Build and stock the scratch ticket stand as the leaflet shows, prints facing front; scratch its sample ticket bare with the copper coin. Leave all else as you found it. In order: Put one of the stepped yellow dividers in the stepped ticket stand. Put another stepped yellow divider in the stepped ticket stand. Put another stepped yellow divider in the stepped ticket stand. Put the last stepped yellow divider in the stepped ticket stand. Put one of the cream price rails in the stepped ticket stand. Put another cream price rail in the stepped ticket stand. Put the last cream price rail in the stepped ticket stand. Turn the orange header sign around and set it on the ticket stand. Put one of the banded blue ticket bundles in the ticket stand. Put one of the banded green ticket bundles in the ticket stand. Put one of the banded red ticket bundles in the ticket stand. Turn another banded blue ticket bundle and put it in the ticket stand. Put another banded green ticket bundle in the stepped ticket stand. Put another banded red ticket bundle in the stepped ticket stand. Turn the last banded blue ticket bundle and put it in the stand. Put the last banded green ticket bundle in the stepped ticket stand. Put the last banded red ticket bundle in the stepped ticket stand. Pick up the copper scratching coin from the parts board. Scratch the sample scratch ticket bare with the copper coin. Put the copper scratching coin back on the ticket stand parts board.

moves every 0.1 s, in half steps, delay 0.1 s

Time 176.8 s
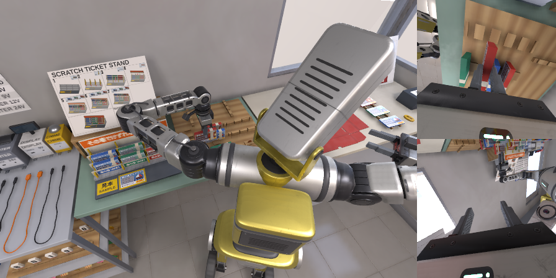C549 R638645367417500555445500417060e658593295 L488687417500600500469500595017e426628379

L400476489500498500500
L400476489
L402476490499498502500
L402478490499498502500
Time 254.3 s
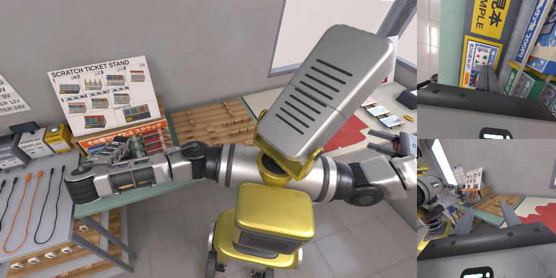C549 R638645367413500549549500587060e656586311 L402713375485599495467499594001e416625314

L507506476
L506506478
L507506479
L506506478
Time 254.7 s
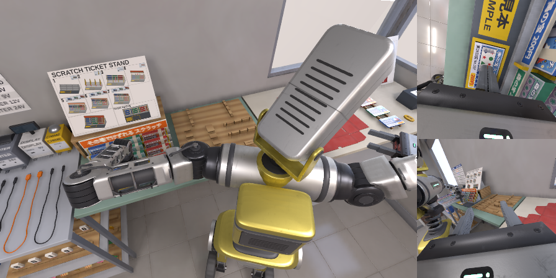C549 R638645367413500549549500587060e656586311 L403713371485599496467499594001e417623310

L506506478
L507506479
L507506479
L505506491
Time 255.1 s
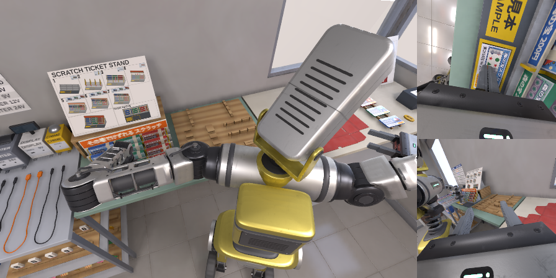C549 R638645367413500549549500587060e656586311 L404713368485599496467499594001e418622308

L500506504e496508507
L498504512
L495506518
L494506519
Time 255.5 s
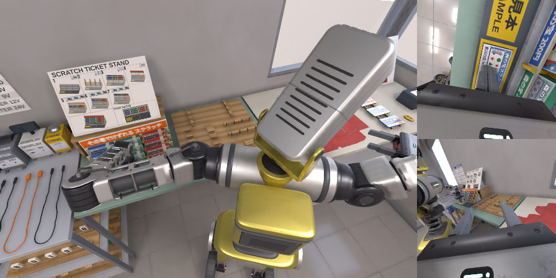C549 R638645366413500549549500587060e656586311 L404713368485599494466501594001e418623309

L493506521
L492506523
L492506523
L493506521
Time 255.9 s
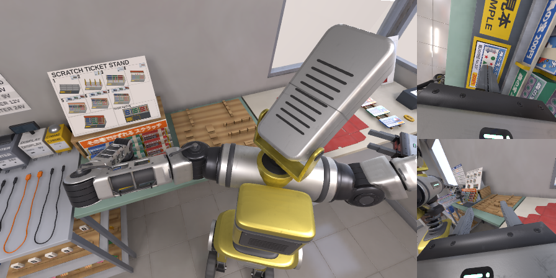C549 R638645366413500549549500587060e656586311 L403713372486599494466501594001e417624312

L492506518
L493506521
L494506519
L499506506
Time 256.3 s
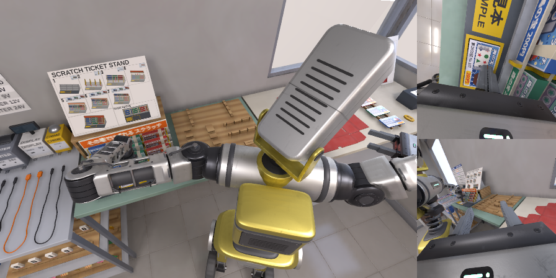C549 R638645366413500549549500587060e656586311 L402713376486599494466501594001e415625315

L504506493
L508504486
L508506482
L507506479
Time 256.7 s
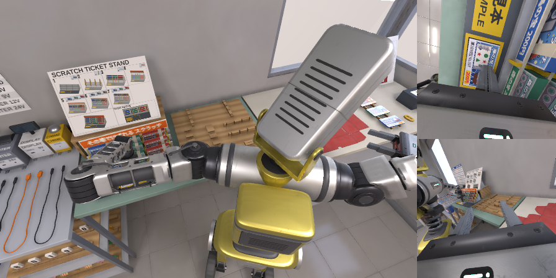C549 R638645367413500549549500587060e656586311 L403713375485599495466500594001e416624315

L507506479
L507506476e505500482
L507506476e505500482
L506506478e505502487
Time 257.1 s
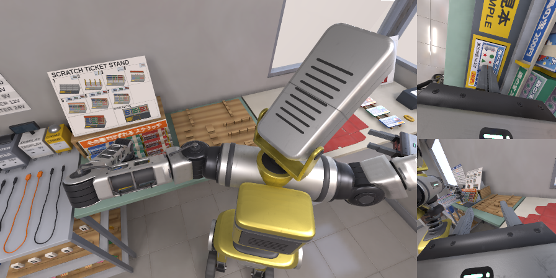C549 R638645367413500549549500587060e656586311 L404713371485599496467499594001e417624311

L506506478
L508506477
L507506479
L503506490
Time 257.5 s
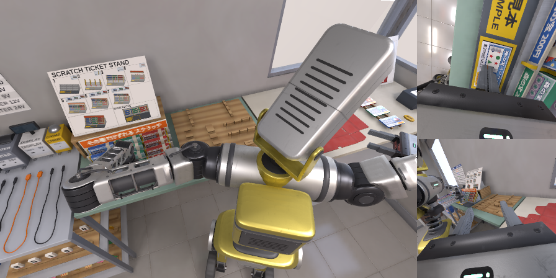C549 R638645367413500549549500587060e656586311 L405713368485599496467499594001e418623308

L500506504
L498504512
L495504518
L494506519
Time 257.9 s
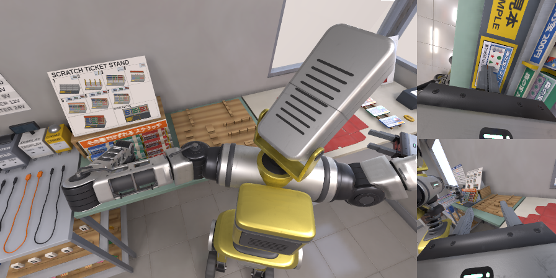C549 R638645366413500549549500587060e656586311 L405713369485599494466501594001e418623309

L494506519
L493506521
L491506520
L491506520
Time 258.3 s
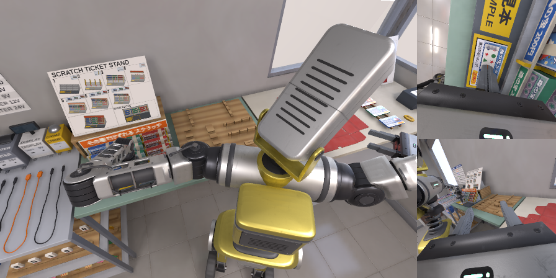C549 R638645366413500549549500587060e656586311 L404713372486599494466501594001e416624312

L492506518
L494506519
L495506518
L499506506
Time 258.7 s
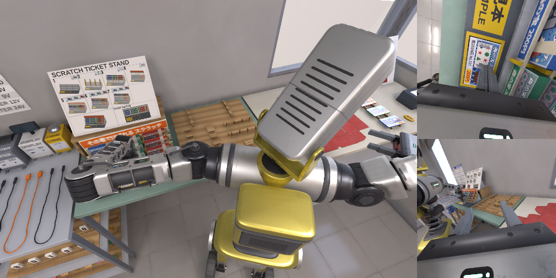C549 R638645366413500549549500587060e656586311 L403713376486599494466501594001e415625316

L503506495
L507504488
L509504480
L508504477
